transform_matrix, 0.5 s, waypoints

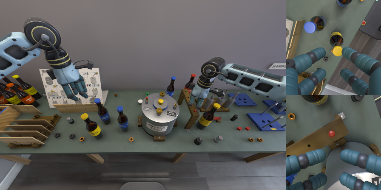R 491 -276 941, 0 1 -100, -88 48 0, 16, tips 18 -16 109, 19 16 109, -19 16 109, -19 -17 109. L 436 260 1072, 0 0 -100, -91 -42 0, 22, tips 19 20 131, 19 -19 131, -19 -19 131, -19 19 131. Base. Head 0 45. Camera 135 -1 1367, 70 0 -71, 0 -100 0
right matrix: -0.481 -0.877 -0.002 0.491 -0.877 0.481 0.006 -0.276 -0.004 0.005 -1.000 0.941; gripper: 0.016; thumb: 0.018 -0.016 0.109; index: 0.019 0.016 0.109; middle: -0.019 0.016 0.109; ring: -0.019 -0.017 0.109
left matrix: 0.422 -0.906 0.003 0.436 -0.906 -0.423 -0.004 0.260 0.005 -0.002 -1.000 1.072; gripper: 0.022; thumb: 0.019 0.020 0.131; index: 0.019 -0.019 0.131; middle: -0.019 -0.019 0.131; ring: -0.019 0.019 0.131
base: 0.000 0.000 0.000
head: -0.001 0.786

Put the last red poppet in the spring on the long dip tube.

right matrix: -0.452 -0.892 -0.003 0.489 -0.892 0.452 -0.004 -0.284 0.005 0.001 -1.000 0.879; thumb: 0.018 -0.017 0.109; index: 0.019 0.015 0.108
left matrix: 0.422 -0.906 0.003 0.436 -0.906 -0.422 -0.003 0.260 0.005 -0.001 -1.000 1.072; thumb: 0.019 0.019 0.131; middle: -0.019 -0.018 0.131
